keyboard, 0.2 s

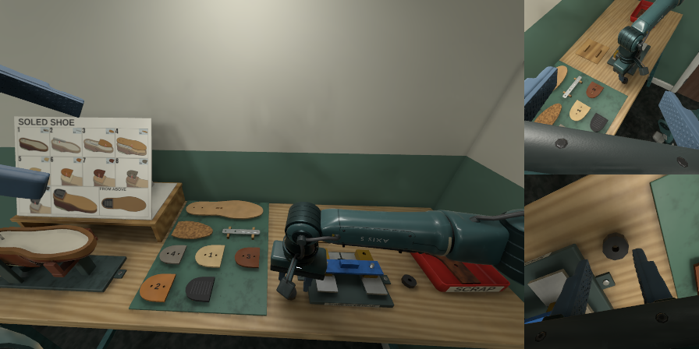R 77 477 268, 1 100 4, -98 0 20, 45. L -188 66 170, 71 56 42, 35 23 -91, 110. Base. Camera 532, 0 54 84, 100 0 0

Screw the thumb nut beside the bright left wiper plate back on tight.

R> a5 f9 s1 k1 q5
